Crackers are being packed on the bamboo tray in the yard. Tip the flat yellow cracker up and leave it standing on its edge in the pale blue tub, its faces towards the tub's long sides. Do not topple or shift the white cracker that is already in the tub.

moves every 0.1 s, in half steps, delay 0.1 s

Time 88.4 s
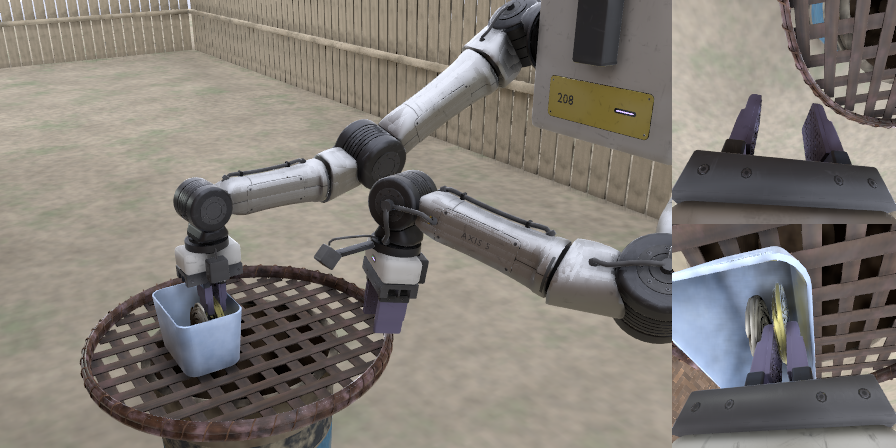C522 R443639505500600499586501551009e511588551 L510624465483599496479500598045e587592425

L500498500
hold
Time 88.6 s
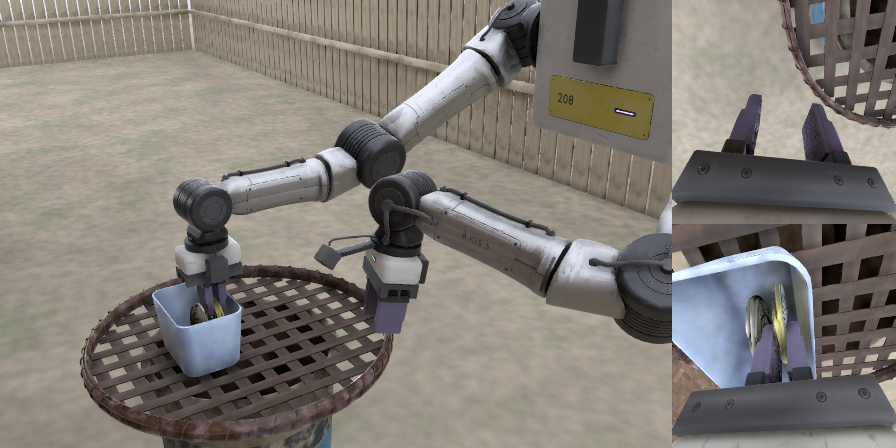C522 R443639505500600499586500551009e511587550 L510624465483599496479500598045e587592425

hold
hold
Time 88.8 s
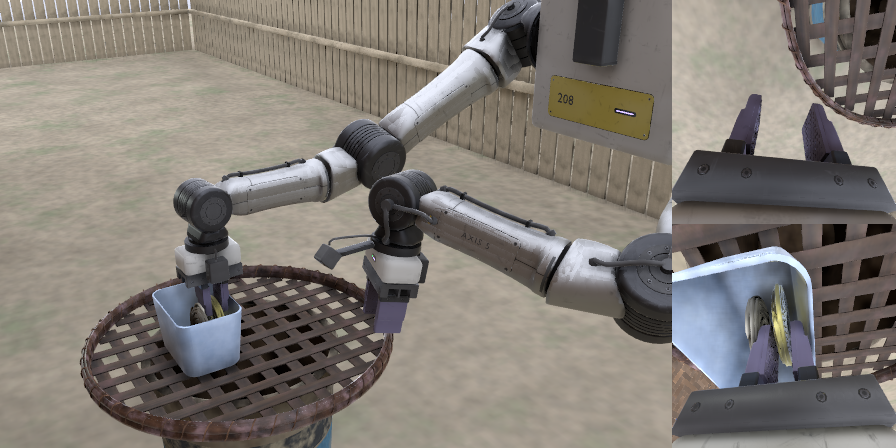C522 R443639505500600499586500551016e511588550 L510624465483599496479500598045e587592425

R500498500
R500490500
R500480500
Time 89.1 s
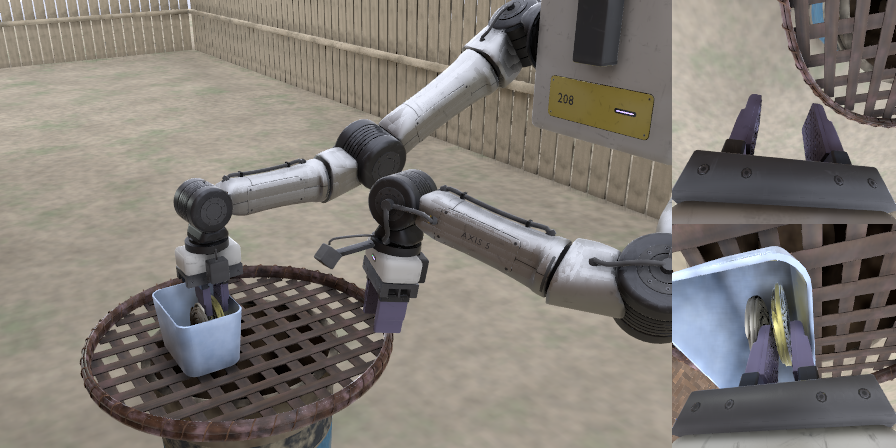C522 R443639505500600499586501551016e511588550 L510624465483599496479500598045e587592425

R500464500
R501448502500502500524
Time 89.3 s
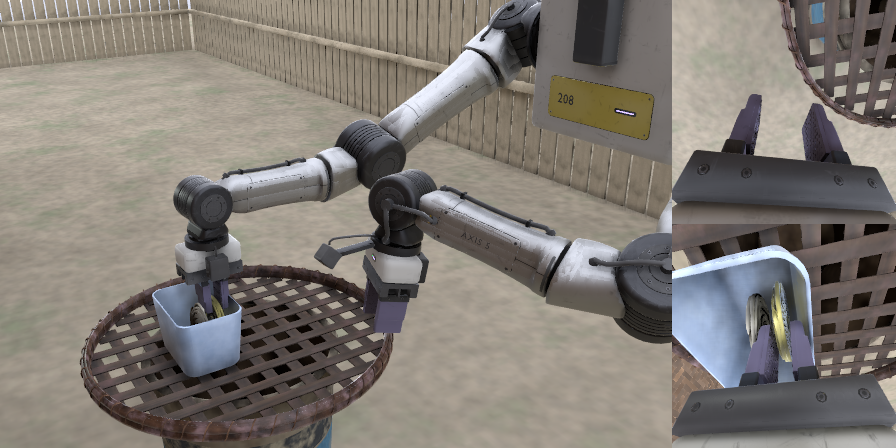C522 R443637505500600499586501551016e511588551 L510624465483599496479500598045e587592425

R503430503e492496515
R510418507
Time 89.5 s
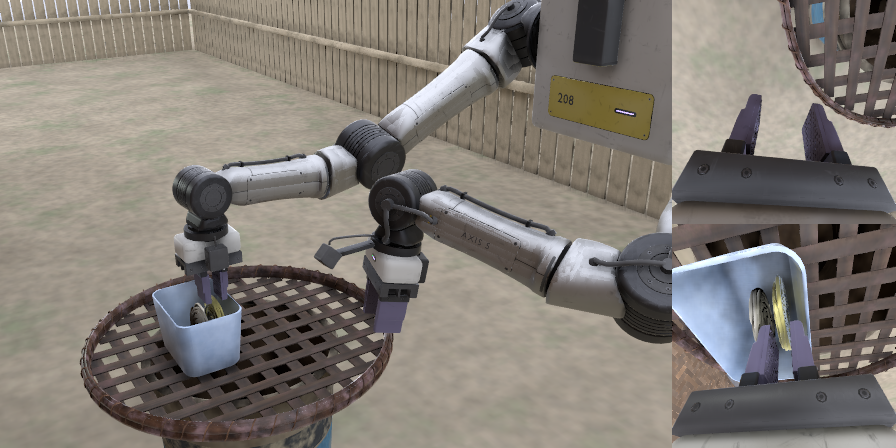C522 R443632505500600499586501551016e511588552 L510624465483599496479500598045e587592425

R530418518
R550428529
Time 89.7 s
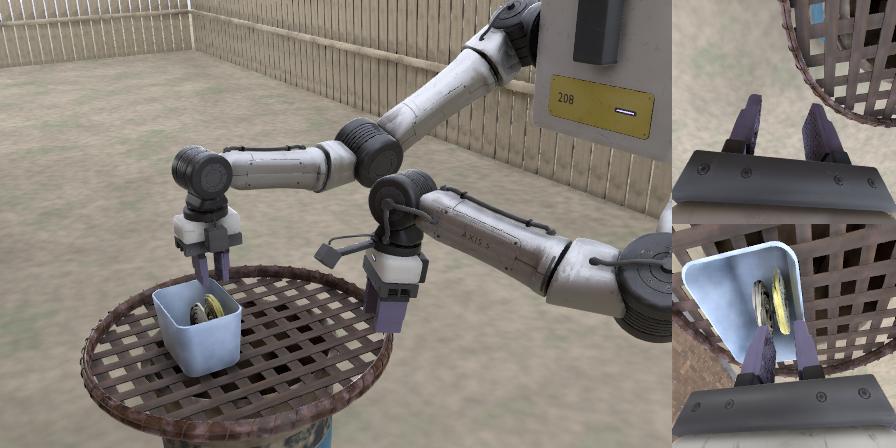C522 R444623505499600499586501551027e510588554 L510624465483599496479500598045e587592425

R558448535e504536555
R553466530e483512578
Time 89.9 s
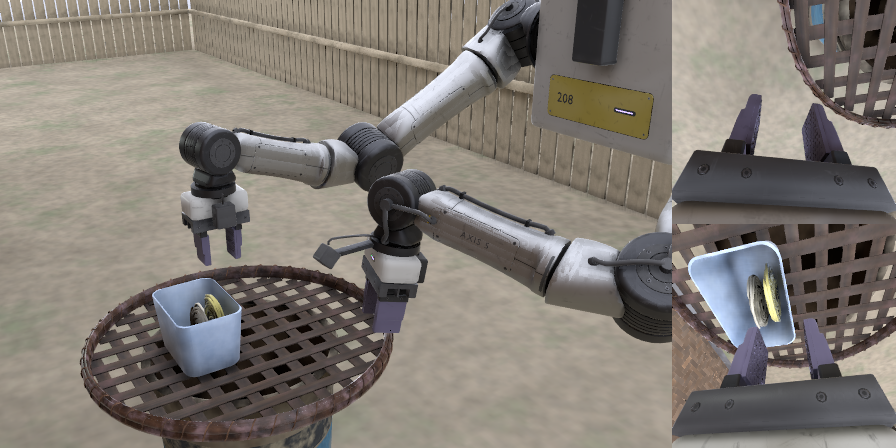C522 R449615508499600499586501551040e511592557 L510624465483599496479500598045e587592425

R533484520e481498562
R511494509
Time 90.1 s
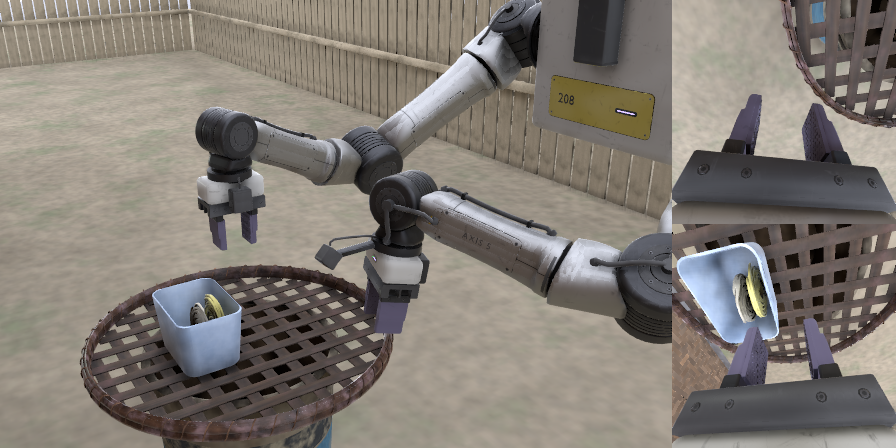C522 R455611511499600499586501551040e510594565 L511624465483599496479500598045e587592425

hold
hold
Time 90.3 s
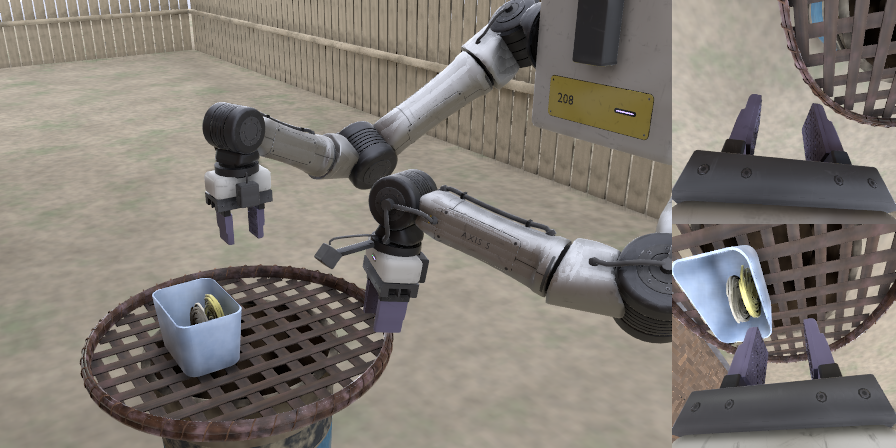C522 R456610513499600499586501551040e509593568 L510624466483599496479500598045e587592425

hold
hold
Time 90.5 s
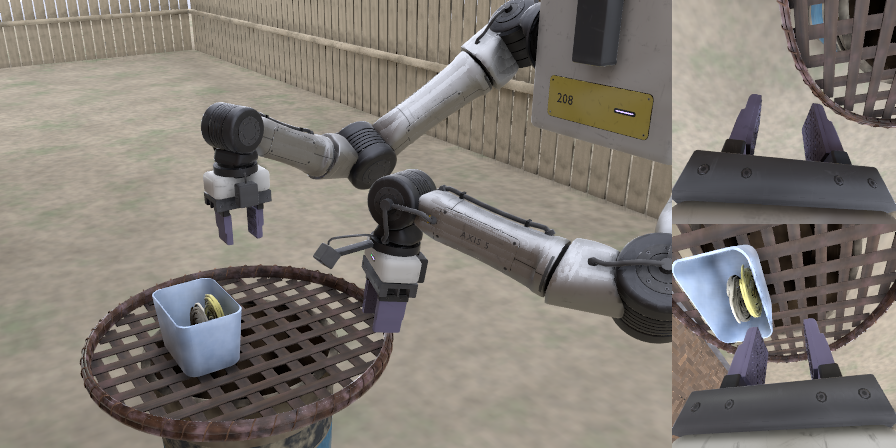C522 R456610512500600499586501551040e509593568 L510624465483599496479500598045e587592425

hold
hold
